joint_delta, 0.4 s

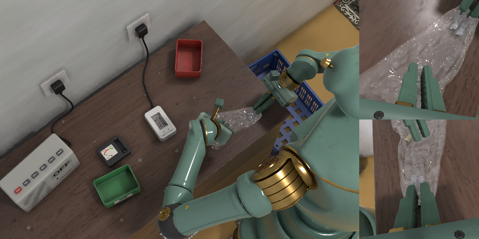R joints 25 32 -59 105 -128 49 -57, 344 7 786, 7 79 -61, 100 -9 0, 6. L joints 33 49 -64 111 -135 56 -42, 371 126 778, 13 -55 -83, -97 -24 0, 7. Torso joints 338. Camera -104 618 2502, 31 -21 -93, -61 -79 -2

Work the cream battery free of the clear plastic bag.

R501499499498497502501502 L500500500500500500500502
